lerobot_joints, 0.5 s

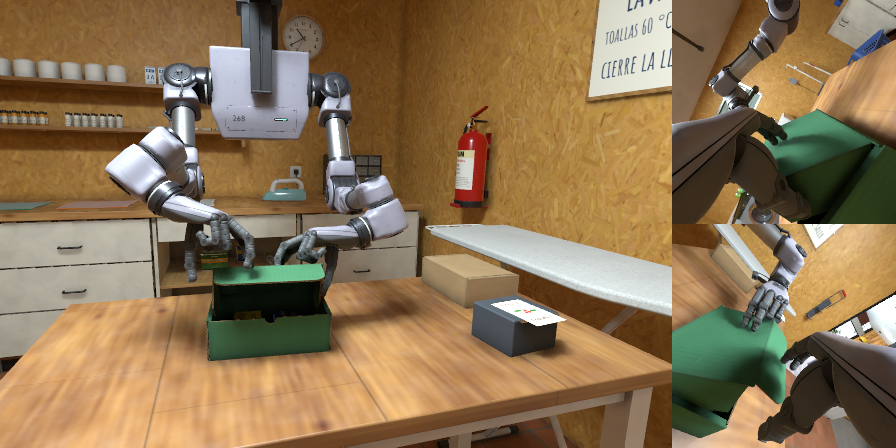R joints 34 -3 78 44 -86 -78, 631 -98 177, 30 19 -94, 12 96 23, 84, tips 15 -3 125, 25 97 126, 5 96 125, -11 40 66, -27 38 59. L joints 25 0 78 68 -86 -102, 564 54 129, 36 -51 -78, 23 86 -46, 86, tips 16 3 125, 25 -96 125, 5 -99 125, -11 -40 66, -27 -37 59. Torso joints 539. Base. Camera 1350 -54 380, -96 22 -17, 22 98 2
{"right_j1.pos": 34.2, "right_j2.pos": -3.4, "right_j3.pos": 77.7, "right_j4.pos": 43.8, "right_j5.pos": -85.9, "right_j6.pos": -77.6, "right_grip.pos": 88, "right_thumb_x.pos": 15.1, "right_thumb_y.pos": -2.5, "right_thumb_z.pos": 124.7, "right_index_x.pos": 25.1, "right_index_y.pos": 96.8, "right_index_z.pos": 125.5, "right_middle_x.pos": 5.0, "right_middle_y.pos": 96.3, "right_middle_z.pos": 125.1, "right_ring_x.pos": -11.3, "right_ring_y.pos": 40.4, "right_ring_z.pos": 66.4, "right_little_x.pos": -27.1, "right_little_y.pos": 37.9, "right_little_z.pos": 59.2, "left_j1.pos": 24.6, "left_j2.pos": -0.4, "left_j3.pos": 77.6, "left_j4.pos": 67.9, "left_j5.pos": -85.8, "left_j6.pos": -102.1, "left_grip.pos": 89, "left_thumb_x.pos": 15.5, "left_thumb_y.pos": 3.2, "left_thumb_z.pos": 124.7, "left_index_x.pos": 25.0, "left_index_y.pos": -96.4, "left_index_z.pos": 125.3, "left_middle_x.pos": 5.0, "left_middle_y.pos": -98.5, "left_middle_z.pos": 124.9, "left_ring_x.pos": -11.3, "left_ring_y.pos": -39.7, "left_ring_z.pos": 65.7, "left_little_x.pos": -27.0, "left_little_y.pos": -37.4, "left_little_z.pos": 59.1, "t1.pos": 538.7, "forward.pos": 0.0, "left.pos": 0.0, "turn_left.pos": 0.0}

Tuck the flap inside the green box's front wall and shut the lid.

{"right_j1.pos": 35.6, "right_j2.pos": -5.5, "right_j3.pos": 72.1, "right_j4.pos": 38.7, "right_j5.pos": -83.4, "right_j6.pos": -77.7, "right_grip.pos": 89, "right_thumb_x.pos": 14.9, "right_thumb_y.pos": -3.5, "right_thumb_z.pos": 124.1, "right_index_x.pos": 25.2, "right_index_y.pos": 97.0, "right_index_z.pos": 125.8, "right_middle_x.pos": 5.0, "right_middle_y.pos": 96.5, "right_middle_z.pos": 125.1, "right_ring_x.pos": -11.4, "right_ring_y.pos": 40.4, "right_ring_z.pos": 66.1, "right_little_x.pos": -27.3, "right_little_y.pos": 37.8, "right_little_z.pos": 58.6, "left_j1.pos": 8.9, "left_j2.pos": 3.8, "left_j3.pos": 100.0, "left_j4.pos": 70.2, "left_j5.pos": -84.7, "left_j6.pos": -96.3, "left_grip.pos": 87, "left_thumb_x.pos": 14.8, "left_thumb_y.pos": 2.7, "left_thumb_z.pos": 124.1, "left_index_x.pos": 25.0, "left_index_y.pos": -95.8, "left_index_z.pos": 125.2, "left_middle_x.pos": 5.0, "left_middle_y.pos": -96.5, "left_middle_z.pos": 124.8, "left_ring_x.pos": -11.6, "left_ring_y.pos": -40.4, "left_ring_z.pos": 65.1, "left_little_x.pos": -27.4, "left_little_y.pos": -37.3, "left_little_z.pos": 58.5, "t1.pos": 538.7, "forward.pos": -0.1, "left.pos": -0.2, "turn_left.pos": 0.0}
